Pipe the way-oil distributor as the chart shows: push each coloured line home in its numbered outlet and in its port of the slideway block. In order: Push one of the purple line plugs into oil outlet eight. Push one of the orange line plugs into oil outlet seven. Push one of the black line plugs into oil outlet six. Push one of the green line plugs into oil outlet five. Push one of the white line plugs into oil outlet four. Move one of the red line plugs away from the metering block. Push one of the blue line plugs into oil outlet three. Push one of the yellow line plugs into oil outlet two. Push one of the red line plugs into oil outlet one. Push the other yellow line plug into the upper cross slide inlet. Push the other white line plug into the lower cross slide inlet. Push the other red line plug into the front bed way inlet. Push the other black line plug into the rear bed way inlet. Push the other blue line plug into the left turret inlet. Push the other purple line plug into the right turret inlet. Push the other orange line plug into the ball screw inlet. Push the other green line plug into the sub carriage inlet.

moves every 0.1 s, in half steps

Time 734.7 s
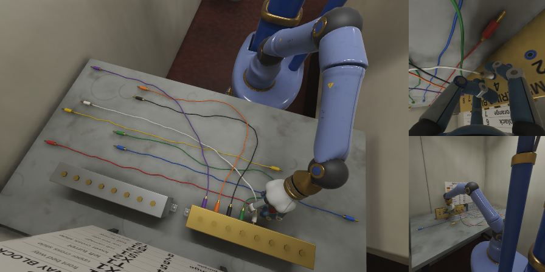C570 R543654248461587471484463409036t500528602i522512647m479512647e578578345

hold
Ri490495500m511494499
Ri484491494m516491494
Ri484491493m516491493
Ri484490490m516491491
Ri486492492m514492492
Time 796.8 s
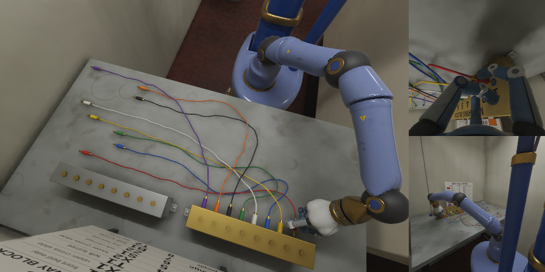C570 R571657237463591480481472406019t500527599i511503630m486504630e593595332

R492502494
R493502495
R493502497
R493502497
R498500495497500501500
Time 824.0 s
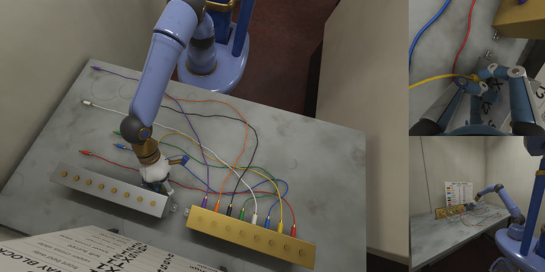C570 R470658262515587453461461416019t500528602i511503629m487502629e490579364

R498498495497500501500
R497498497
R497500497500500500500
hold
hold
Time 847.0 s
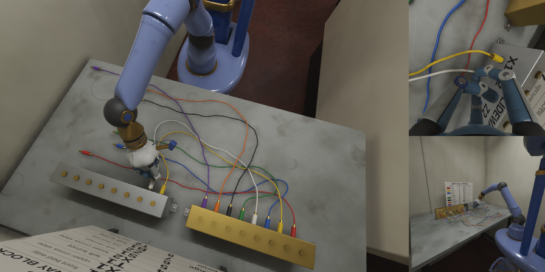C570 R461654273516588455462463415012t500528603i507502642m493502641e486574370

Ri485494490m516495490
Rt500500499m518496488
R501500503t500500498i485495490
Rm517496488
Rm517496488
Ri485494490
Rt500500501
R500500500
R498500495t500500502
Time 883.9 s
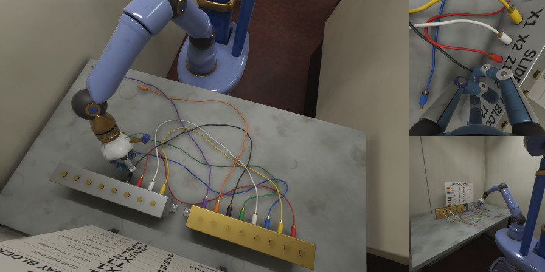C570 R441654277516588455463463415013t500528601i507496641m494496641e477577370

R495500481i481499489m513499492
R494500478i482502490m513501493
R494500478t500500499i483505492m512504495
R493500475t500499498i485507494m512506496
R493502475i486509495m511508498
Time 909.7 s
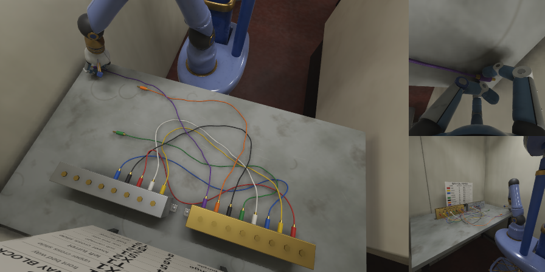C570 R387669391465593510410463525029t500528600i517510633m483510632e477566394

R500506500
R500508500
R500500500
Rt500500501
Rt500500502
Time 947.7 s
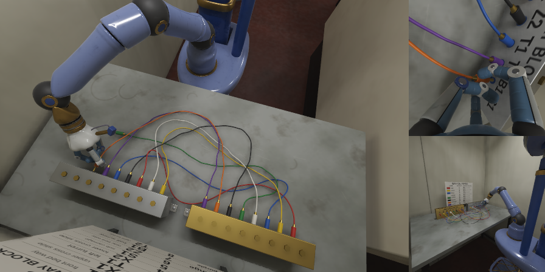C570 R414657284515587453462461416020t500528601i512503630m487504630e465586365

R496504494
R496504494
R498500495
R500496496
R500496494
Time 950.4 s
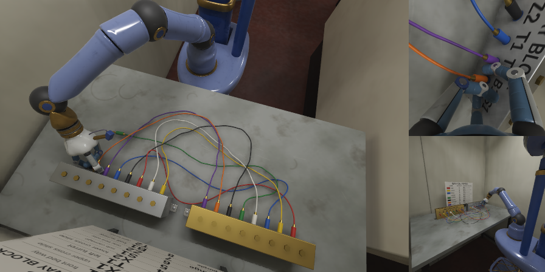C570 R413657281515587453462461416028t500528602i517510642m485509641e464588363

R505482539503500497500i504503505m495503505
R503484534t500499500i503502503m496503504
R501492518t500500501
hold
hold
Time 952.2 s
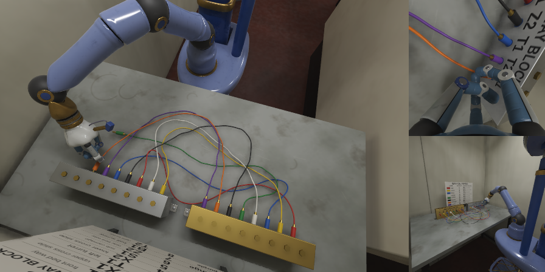C570 R414654287516587454462462416011t500528601i506501642m494500641e465584367

R500498496
R496498488t500500501i484493489
R496500483m517497488
R495502481i485498490
R494500478i485500492m516502491
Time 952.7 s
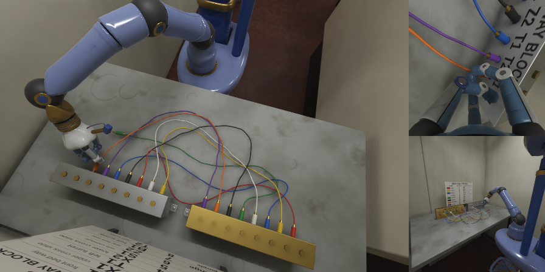C570 R413654284516588455462463415017t500528602i507493639m494492638e464587365

R495500476500500500500i486503494m516505493
R497502477t500500499i487505495m515507494
R497502477
R497502477
R497502477
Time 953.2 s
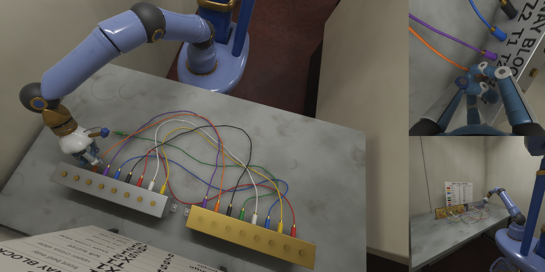C570 R411654282517588455462464415022t500528601i508489637m494487635e462590363

hold
Rt500500501
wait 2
R504502495t500474527i498512495m499514497
R508502508t500465529i504518494m493519496
R509502515t500463524i511521493m487523495e517482507
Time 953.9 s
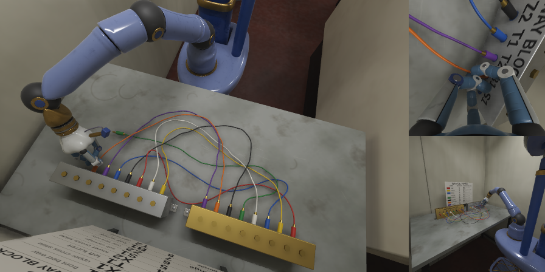C570 R412655282517588455462463415006t500512621i508496634m491492633e463589364

R507496520t500471511i515519493m486522495
R506488522i507509499m492510499
R506476518t500489503i502503503m499503502
R506464518i498499504
R507456520502502501500i497498502m503499502
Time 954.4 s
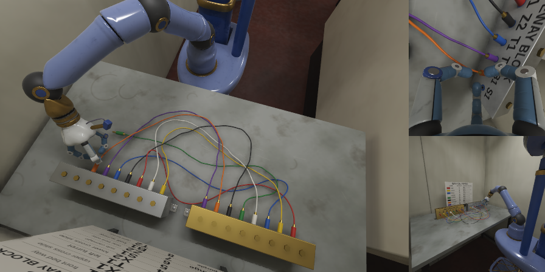C570 R414650287516587454462463415026t500481633i519511632m481511632e466584367

R508460527503518503500t500499500m502499501
R509468530504534506500
R513482531504546506500
R512496533505552509500
R510508532508554508500
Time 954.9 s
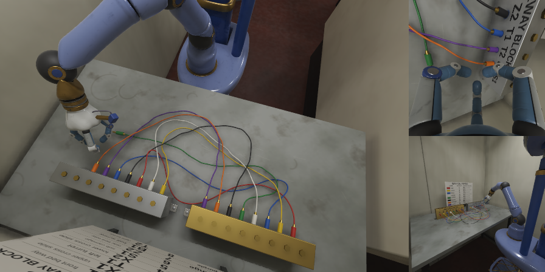C570 R416643295500589454441463428024t500480633i517510633m483510633e480573376

R511514531510554506500
R510520528510556506500
R511522526512556507500
R509524525513554505500
R508524523511554505500e551516467
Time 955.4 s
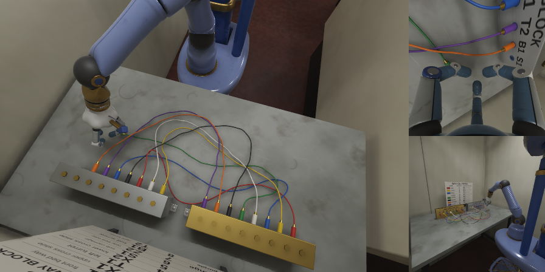C570 R418648303474591469415463462023t500480633i517510633m483510633e493570376

R508526523512556503500
R509526521512554503500
R506528518512552503500
R506528516513550501500
R505526513511542500500
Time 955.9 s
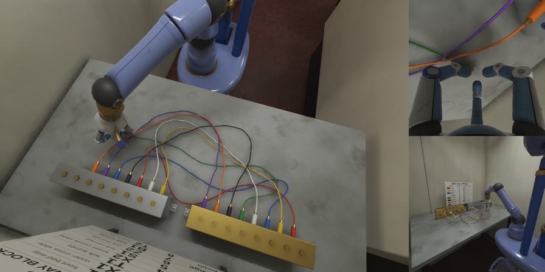C570 R419655310463593494407463504023t500480633i517510633m483510633e503578364

R502522512509534499500
R501518509507524499500
R501516507503514499500
R502508505500506500500
hold
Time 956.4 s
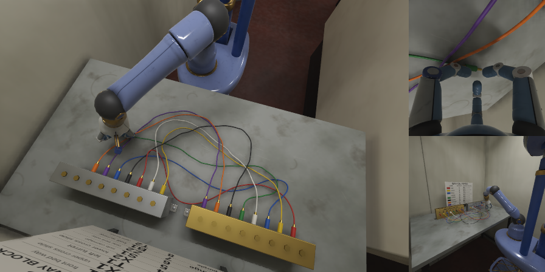C570 R420660313463593509411462525023t500480633i517510633m483510633e504583358

R500500500
hold
Rt500507503
Rt500512504
Rt500518496
Rt500523486
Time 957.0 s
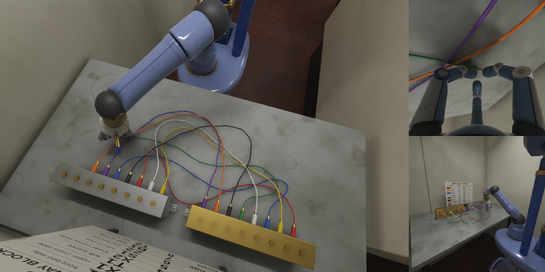C570 R420660313463593509411462525014t500495633i517510633m483510633e504583358

Rt500522485
Rt500520483
Rt500517482
Rt500516481
hold
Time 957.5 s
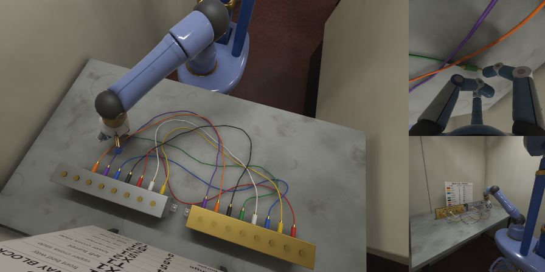C570 R420660313463593509411462525027t500525606i517510633m483510633e504583358

hold
R502502501t500502496
R506506502500498500500
R507508503501496498500t500500499
R507508503503496499500
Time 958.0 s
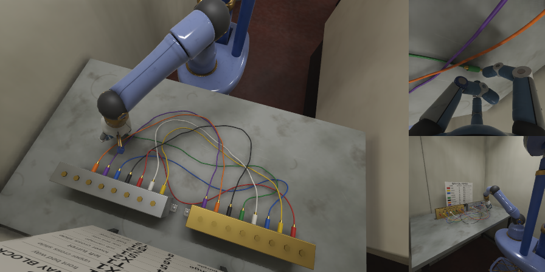C570 R421661313464593508410463523029t500528600i517510633m483510633e505583359

R508508501502496501500t500500501
R508508501500496500500t500500502
R507506503500496500500
R507508503t500500498
R508508501500496500500t500499497
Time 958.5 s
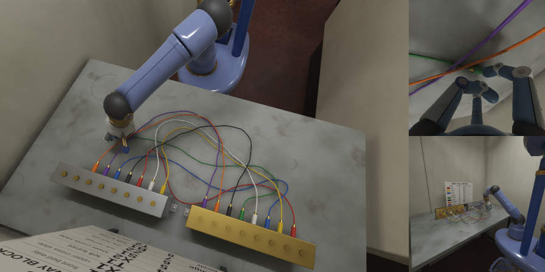C570 R423664314463593508410462520029t500528601i517510633m483510633e506583359

R506508500501496498500
R504510502501496498500
R502510501
R502510501t500500501
R502510501t500501501
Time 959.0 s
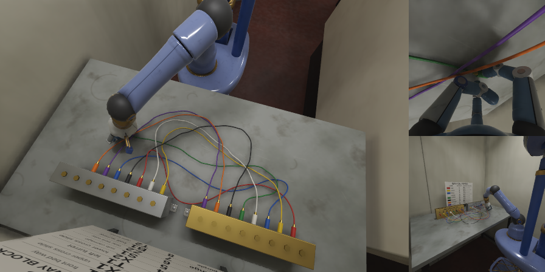C570 R424667314464593507409463517029t500527599i517510633m483510633e507583359

R502510501t500501502
R500508500t500501502
R500506500
R500506500t500500498
R502506501t500499497
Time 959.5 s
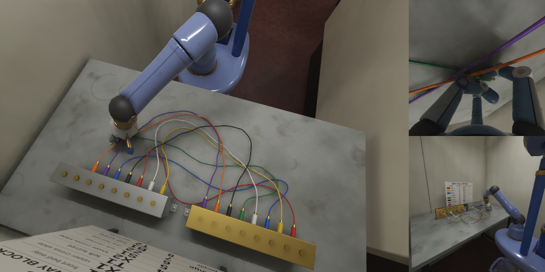C570 R424669314464593507409463517029t500528600i517510633m483510633e507583359

R500506500
R500506500
R500508500
R500500500t500500501
hold
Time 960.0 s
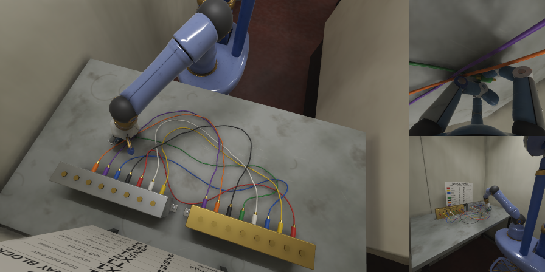C570 R425669314464593507409463517029t500527599i517510632m483510632e507583359

Rt500501502
Rt500501502
hold
Rt500500498
hold
R500498500t500499498
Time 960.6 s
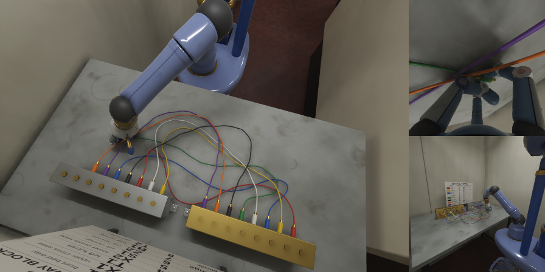C570 R425669314464593507409463517029t500528599i517510632m483510632e507583359

R500496500
hold
Rt500500501
hold
Rt500501502
Rt500501502
hold
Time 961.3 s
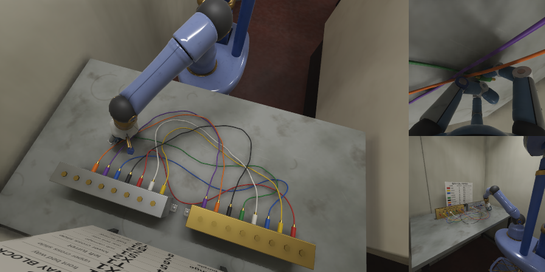C570 R425669314464593507409463517029t500528601i517510633m483510633e507583359

Rt500499498
Ri495497502m505496502
Ri493496498m507495498
Ri491495495m509495495
Ri490494493m510494493
Rt500500501i490495493m510496493
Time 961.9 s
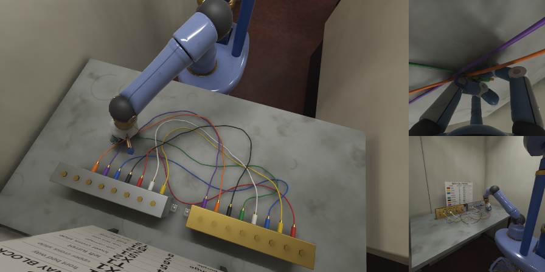C570 R425669314464593507409463517021t500527599i513506632m487505632e507583359

Ri490497492m511497492
Rt500501502i490498493m511499493
Rt500501502i490499493
hold
Rt500500498
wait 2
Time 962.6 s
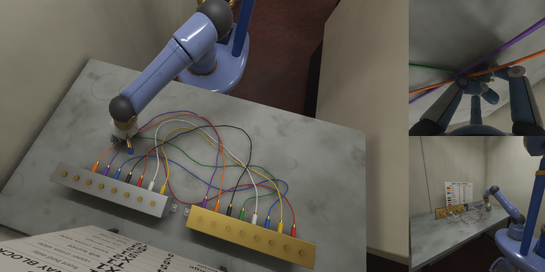C570 R425669314464593507409463517020t500528599i512503630m488504630e507583359

R500482500
R498460499500498500500
R486440498498494499500
R466432494498490499500
R430446486497486501500
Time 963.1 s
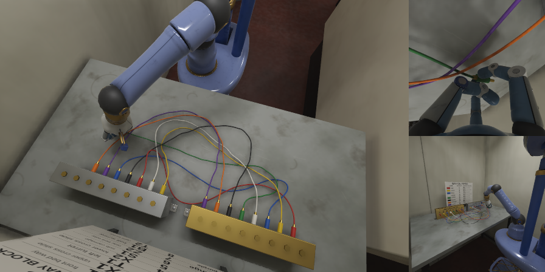C570 R422659313464593505408463515020t500528599i512503630m488504630e504580362

R399468477496482500500
R399488477494472500500
R413496481490460498500
R442498482488450497500
R466500483486444496500
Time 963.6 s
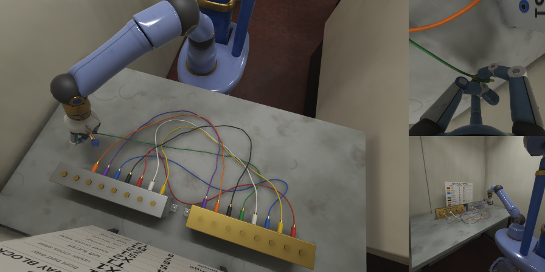C570 R399653307467594489407465487020t500528599i512503630m488504630e484581362

R484502482487444495500
R491504481488444493500
R497506477488442493500
R503506477489442491500
R509504480491444490500
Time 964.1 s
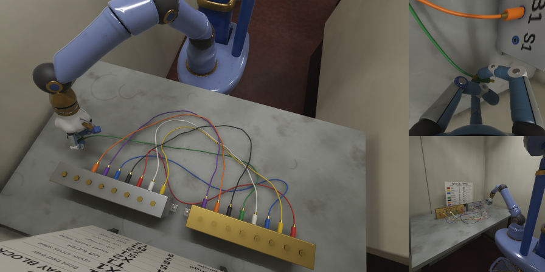C570 R397654302482593468420467449020t500528599i512503630m488504630e471580369

R513506479491442490500
R515506480493446491500
R517506481494448489500
R519506482496456490500
R519506480498464490500
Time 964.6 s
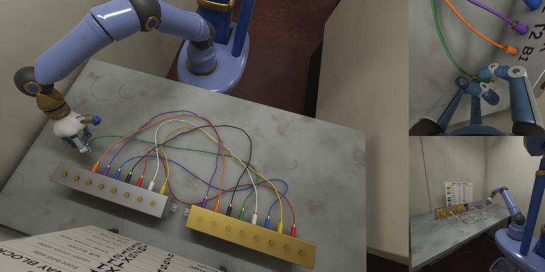C570 R401656296512591461454470416020t500528599i512503630m488504630e459587369

R523506477499476493500
R521508476499488497500e499516482
R515504485498494499500
R507502494
hold
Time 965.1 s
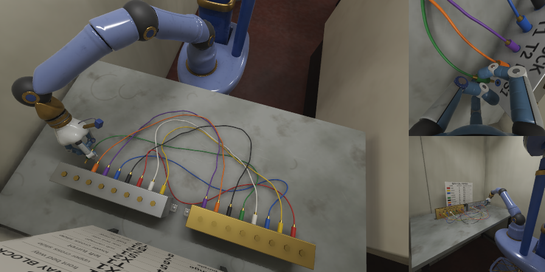C570 R406657291519590462464470412020t500528599i512503630m488504630e457591366

hold
hold
hold
hold
R496498490503500499500
R493496480
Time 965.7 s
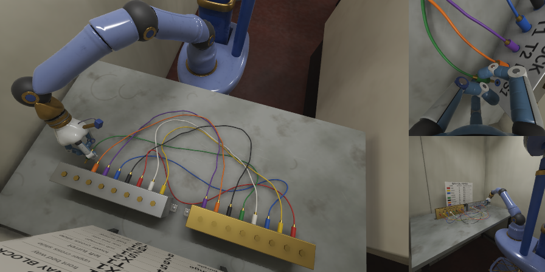C570 R406657291519591462464471411020t500528599i512503630m488504630e456592365

R493500482
R496502490501500498500
R496504494
R496506494
R495506496
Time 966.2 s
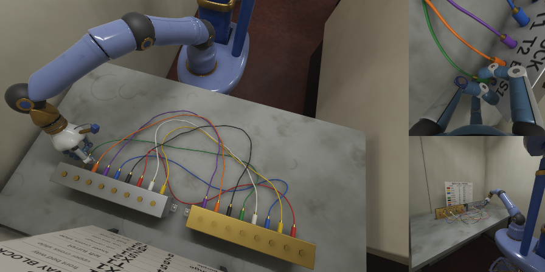C570 R404658287520591464463472411020t500528599i512503630m488504630e454597363

R495504496
R498500495495502502500
R499498493492502503500
R500494494492502503500
R499496493492504503500
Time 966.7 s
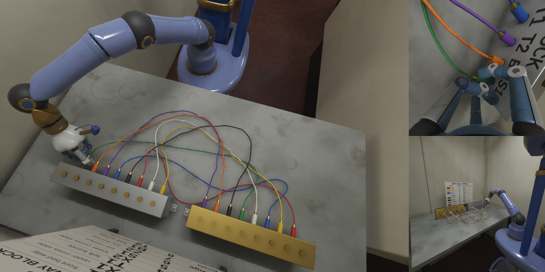C570 R403658286519590460463469413020t500528599i512503630m488503630e454595364

R499498493492504503500
R499498493493502501500
R498500490
hold
R500500496
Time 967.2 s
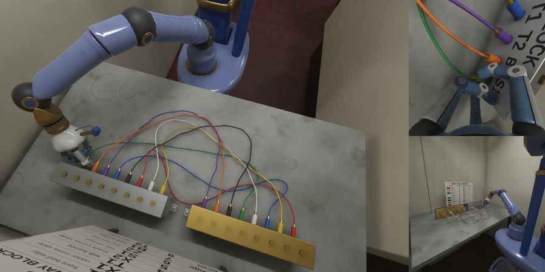C570 R403658284517588455462464415019t500528599i513502629m488502629e455594364

hold
hold
Rt500499499i507504503m492504505
Ri509507505m490507506
Rt500499500i508510506m492510506
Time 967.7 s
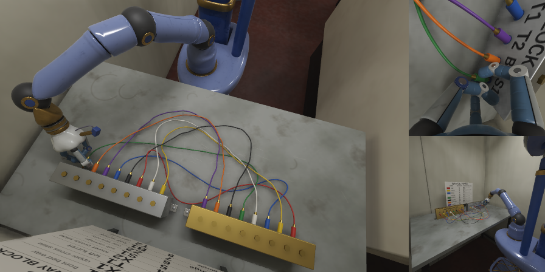C570 R403657284516588455462463415024t500527598i516504631m484505633e455594364

Rt500500501i505508505m493509505
Ri497502503m502502503
Rt500501502i494498502m505498502
Ri495497502m505497502
Rt500501502i496497502m504498502
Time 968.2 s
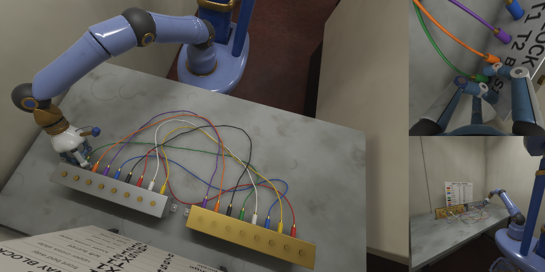C570 R403658284517588455462464415029t500528600i517510637m482510638e455594364

Rt500501502i498499502m502499502
Ri500500503m500500503
Rt500500501i501501503m499501503
Ri502501503m498501503
R501498503i504502504m496502504
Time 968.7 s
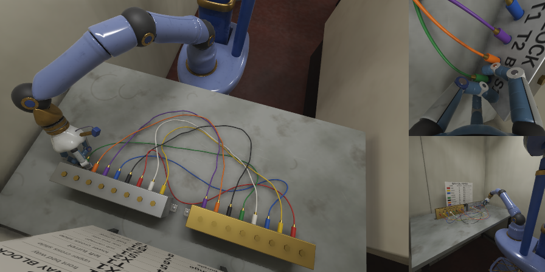C570 R403658284517588455462464415028t500528602i516509641m483510642e455594364

R502488520499500502500i504503504m496502504
R505480539i504503505
R505482535i503502503m498501502
R502490516500500500500
R500496504
